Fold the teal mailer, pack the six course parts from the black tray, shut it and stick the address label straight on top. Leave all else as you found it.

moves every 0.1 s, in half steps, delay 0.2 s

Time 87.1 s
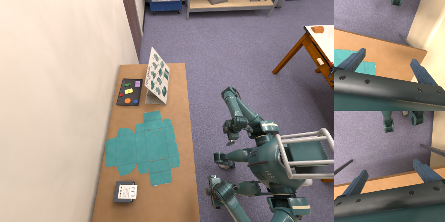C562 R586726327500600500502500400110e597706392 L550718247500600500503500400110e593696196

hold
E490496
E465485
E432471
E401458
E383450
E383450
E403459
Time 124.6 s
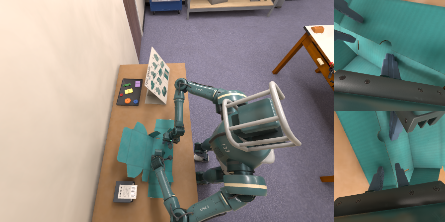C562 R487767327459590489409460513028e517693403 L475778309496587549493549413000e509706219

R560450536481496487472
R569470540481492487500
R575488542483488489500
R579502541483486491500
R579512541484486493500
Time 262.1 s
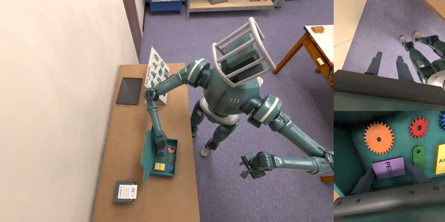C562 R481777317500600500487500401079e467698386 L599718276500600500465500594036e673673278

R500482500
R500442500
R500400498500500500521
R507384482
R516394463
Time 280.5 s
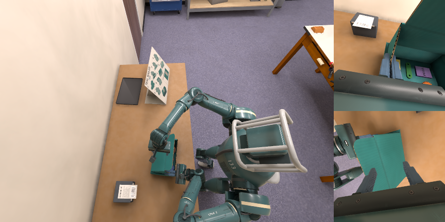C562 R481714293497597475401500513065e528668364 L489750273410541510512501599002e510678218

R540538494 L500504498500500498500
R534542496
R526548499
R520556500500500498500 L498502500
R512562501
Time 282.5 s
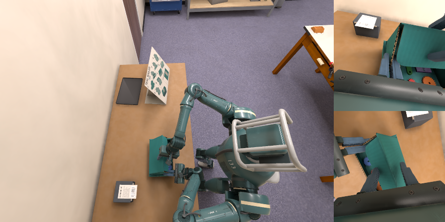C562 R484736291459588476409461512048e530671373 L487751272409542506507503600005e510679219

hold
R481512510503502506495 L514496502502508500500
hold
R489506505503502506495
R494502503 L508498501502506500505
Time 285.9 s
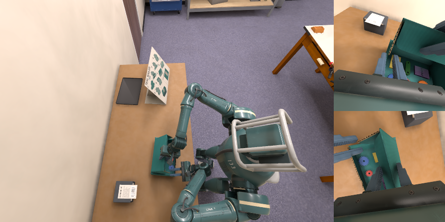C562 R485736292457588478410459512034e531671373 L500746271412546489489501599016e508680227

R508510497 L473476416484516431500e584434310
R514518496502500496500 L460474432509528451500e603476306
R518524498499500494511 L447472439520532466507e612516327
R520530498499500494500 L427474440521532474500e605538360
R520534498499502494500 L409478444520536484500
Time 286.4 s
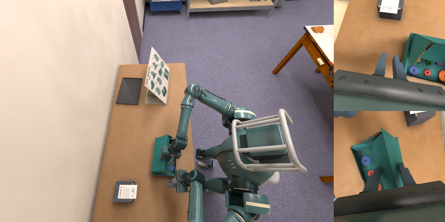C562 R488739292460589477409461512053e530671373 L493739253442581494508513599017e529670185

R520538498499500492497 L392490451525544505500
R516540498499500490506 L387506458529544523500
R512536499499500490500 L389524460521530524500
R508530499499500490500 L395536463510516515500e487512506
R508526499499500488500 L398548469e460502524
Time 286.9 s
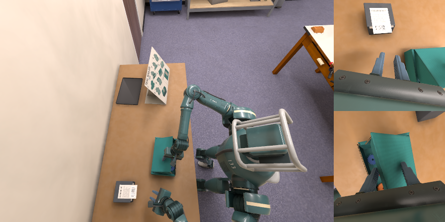C562 R492747291465591477406467513062e529675373 L463740239442575531541494591023e545684167

R510526499498500484500 L411548474e453504531
R512524499497500476500 L448534486
R512524499499500472533e494518497
R510518503505502475500
R509514507512502479500
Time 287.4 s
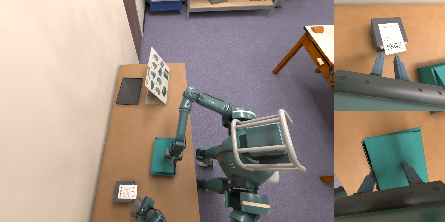C562 R495752291479595475403482513066e528680373 L449747234442574533543494590023e538685172

R507510511514502480500
R505510511514500480500
R507510511514500480500
R507512511514502482500
R505520508517502490500
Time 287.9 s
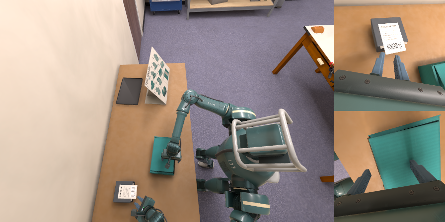C562 R497754293496599486401497513095e526681368 L449747234442574532543494590023e537685172

R502526504518500496500
R502530502516500500500
R502530502512500499500
hold
R501516506501500494495
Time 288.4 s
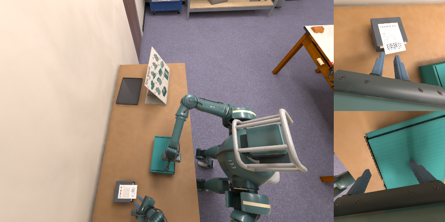C562 R498757293497600499401497513095e524680361 L449747234441574532543494590023e537685172

R500486514497500492500
R499460530491500493495
R490456559475500497500
R486474588464500502495
R481490601460500502500
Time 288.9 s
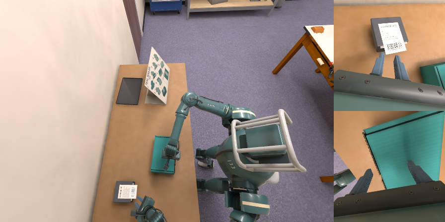C562 R496752300498600492401499513086e527679371 L449747234442574533543494590023e537685172

R481492601460500504495
R481492601460500504500
R479494603460500504495e585544599
R479494603460500504500
R482494591466500504495
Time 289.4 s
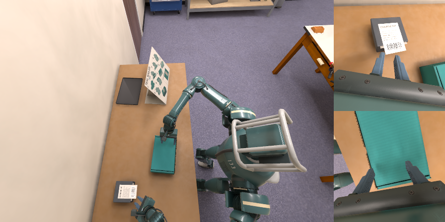C562 R492749327494590457401500513071e546690404 L449747234442574533543494590023e537685172

R490496553482500502500
R496500517494500501495
R500500498
R500502500500500500495
R500500500
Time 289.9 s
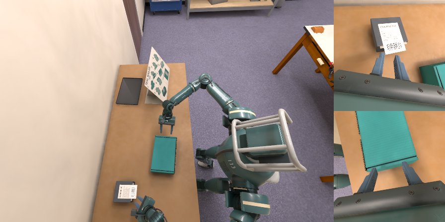C562 R489748339492582443401500513061e556695411 L449747234442574533543494590023e537685172

R500500500500500500495
R500492498e500490500 L500494500e500494500
R500478500500500500495e500474500 L500478500e500478500
R500462500e500462500 L500460500e500464500
R500450500502500500495e500456500 L500450500e502456500
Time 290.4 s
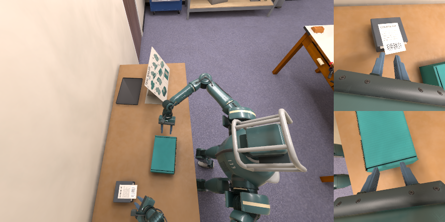C562 R489746339492582443401500513046e556693411 L449745234442574532543494590023e537683172

R500454500e500460500 L500454500e502460500
R500462500500500500495e500464500 L500462500e500466500
R500466500e500464500 L500466500e500466500
R500466500500500500495e500466500 L500468498e500466500
R500468500e500468500 L500468500e500466500
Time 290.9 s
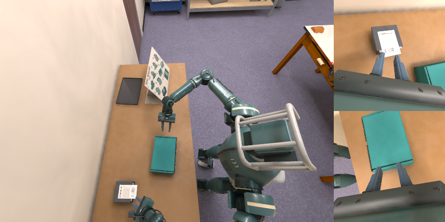C562 R489735339492582443401500513036e556683411 L449734234442574533543494590023e538673172

R500476500500500500495e500470500 L500474500e498468500
R500490500e500480500 Le498478500
R500498500500500500495
R500502500
R500500500500500500495
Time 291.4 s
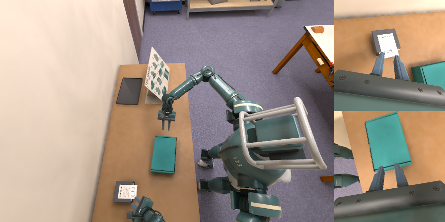C562 R489730339492582443401500513021e556677411 L449729234442574532543494590023e537667172

hold
R500498500500500500495 L500500500502500500500
L502516502525488493500
L506534501552474482500
L508544499570464478500
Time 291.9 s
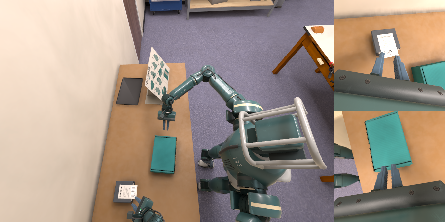C562 R489730339492582443401500513011e556677411 L449730235442573536540487591023e538668171

L508544501574462478500
L510544503572466478500
L508538503564468481500
L508534501558470482500
L506530501553474484500e521564494
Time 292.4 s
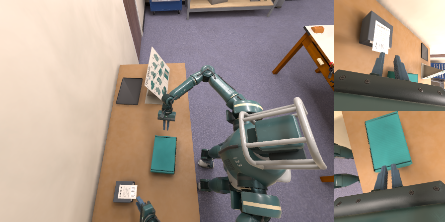C562 R489730339492582443401500513011e556677411 L451742235440555558504430571023e543682167

L506530499549476485500e526566495
L506528503549476485500e528570499
L504528504551476484500e529576505
L502528504551474484500e531582511
L499530506549476489500e532588519
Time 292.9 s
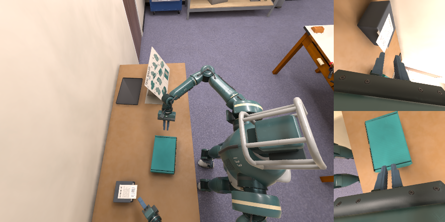C562 R489730339492582443401500513011e556677411 L453749235432536564480407531023e550699166

L487536513538482500500
L474538521525488509500
L467534530512494515500
L461524532504498516500
L463514532501498512500
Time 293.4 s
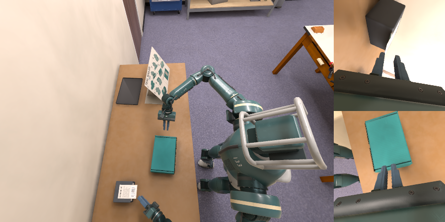C562 R489730339492582443401500513011e556677411 L448758240424517562479402500023e554722176

L469506526501500506493
L483502514
L494500505500500500493
L502500500500498500493
L502500500
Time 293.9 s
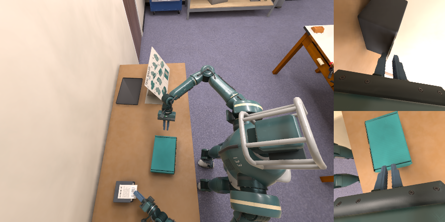C562 R489730339492582443401500513011e556677411 L442760245423512562484401500016e549728183

L500500500500500500497
hold
L500500500500500500497
L500496500
L500484500
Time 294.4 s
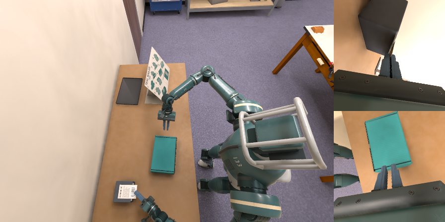C562 R489730339492582443401500513011e556677411 L442760245422512562485401500000e550728183

L502466500
L502448500
L502438498
L500430500
L509438509
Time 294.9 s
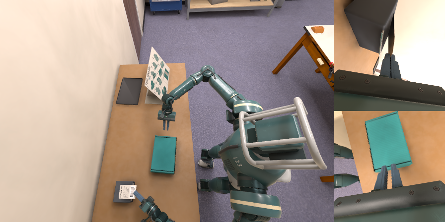C562 R489730339492582443401500513011e556677411 L442750245422512562484401500000e549723179

L534462538500502500500
L560490566500504500500
L573504579500506500500
L575502578
L573502579500504502500
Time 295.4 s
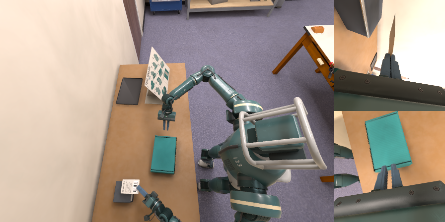C562 R489730339493582443401500513011e556677411 L453742256424513563484401500000e554723177

L573504580
L573504579500504500500
L573502579500504500500
L573502579500506500500
L573504579
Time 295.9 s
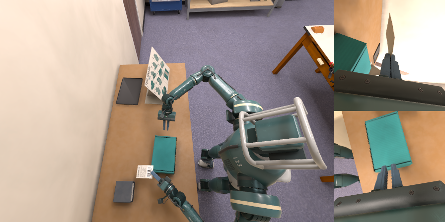C562 R489730339493582443401500513011e556677411 L472743277426512566484401501000e562736184

L573504579500504500500
L575502580500504500500
L573502579500504500500
L564502569500504500500
L539502542
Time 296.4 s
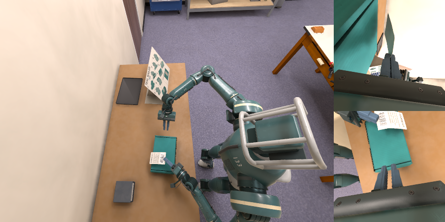C562 R489730339493582443401500513011e556677411 L492743297428512568484401502000e571747197

hold
hold
hold
hold
R483512474516500500500 L501520506500498500500
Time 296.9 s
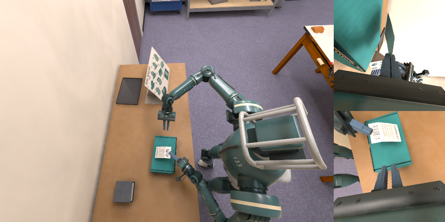C562 R489730339492582443401500513011e556677411 L496744303429512569485401502000e573749202

R466524447532500498500 L501538510
R458528432542498497500 L503544508502498498500
R459528436542498499500 L504538502502498496500
R461528438542498499500 L506532499499498494500
R465530437540498500500 L506526499499500492500
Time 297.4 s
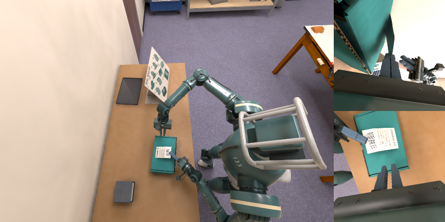C562 R482736327494594466401498512011e539672396 L497752304428513568483401501000e579752206

R471534437536500500500 L502514500499500494500
R481540440530500499500 L500506500
R492548443522500500500
R500552446516500500500e475516420
R502560464510500501500
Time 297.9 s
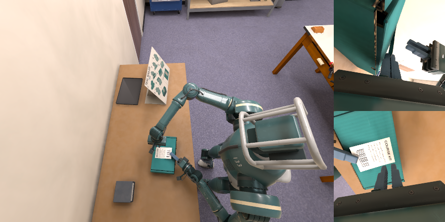C562 R475745311496600495401497511011e524671369 L498755304428516568480402501000e580752206

R500558486
R500550500
R500538502 L500500500500500500514
R502526500 L502500500500500500508
L502500500
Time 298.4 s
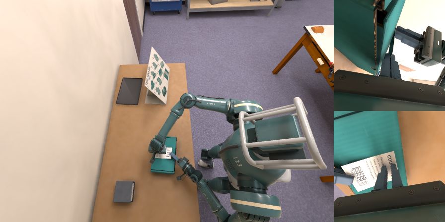C562 R475757307496600500401496511011e522677361 L498755304428516567480402502003e579752206

hold
L504502498
L515498486
L527492475
L536482464e538484464
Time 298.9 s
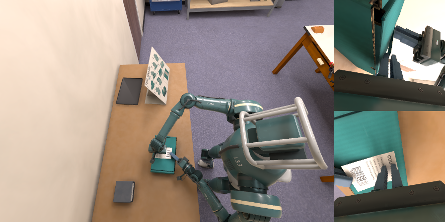C562 R475757307496600500401496511011e522677361 L499755303428516567480402502006e581751205

R502520500 L542476459e542480457
R502500500 L547468453e547472451
R508482499 L551462448500500500524e548466446
R536476496 L547456453e543464449
R564484495 L542454461502500502500e540464457
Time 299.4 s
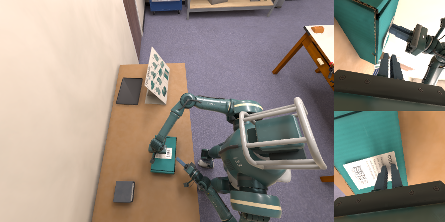C562 R476756306496600500401496511011e522676361 L511747292428516568479402502006e592745193

R552506496 L538452464511502509500e561466473
R520524498 L535456466518504518500
R504532500500500498500 L522474478
R500524500 L507492493505500506500
R500504500 L498500500502500502500
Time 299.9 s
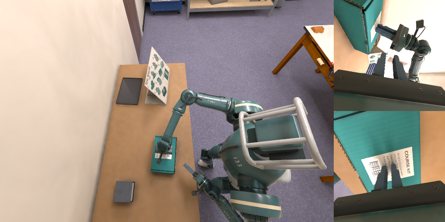C562 R485757306496600500401496511011e523674365 L520736283429505570487401494027e606737186

R506484499
R536478496
R564484495
R552506496
R520524498
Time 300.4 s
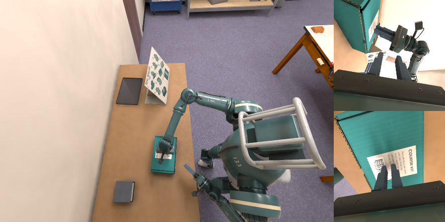C562 R492754305496600500401496511011e524671367 L520736283429504570488401493030e607737187

R502532500
R502524500e497508492
R502502500
R500476504500500498540
R500442516492500499540
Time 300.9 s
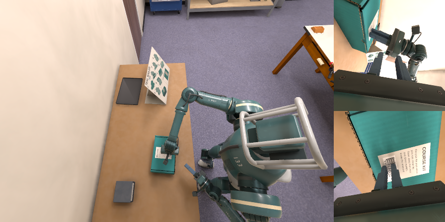C562 R494757305496600500401496511010e524671367 L520736283429504570488401493030e607737187

R498418532484500500540
R496420557472500501535
R496432573464500502500
R495436583458498501500
R495434583458498501500
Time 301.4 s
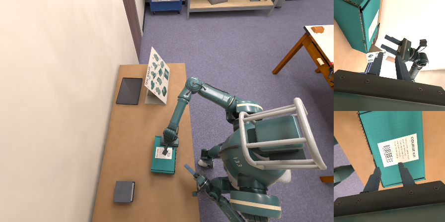C562 R494739315495598482401497511052e534666387 L520736283429504570488401493030e607737187

R495436581460500500500
R494440575462500500500e578518572
R497464549476500501500
R498486518
hold
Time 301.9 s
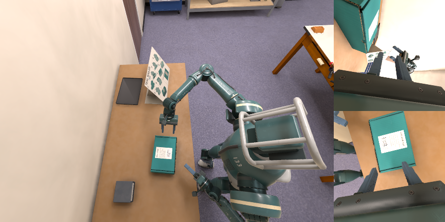C562 R493724335494587450401499511060e554670410 L520736283429504570488401493030e607737187

hold
hold
hold
hold
hold
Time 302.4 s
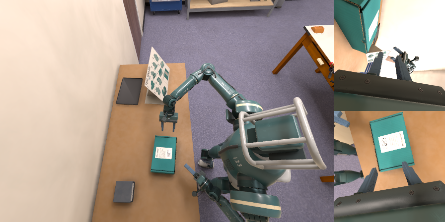C562 R493724335494587450401500511060e554671410 L520736283429504570488401493030e607737187

hold
hold
hold
hold
hold
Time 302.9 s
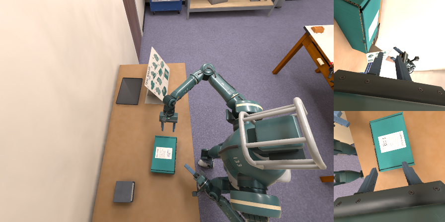C562 R493724335494587450401500511060e554670410 L520736283429504570488401493030e607737187

hold
hold
hold
hold
hold
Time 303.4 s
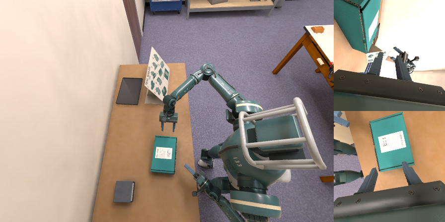C562 R493724335494587450401500511060e554670410 L520736283429504570488401493030e607737187

done
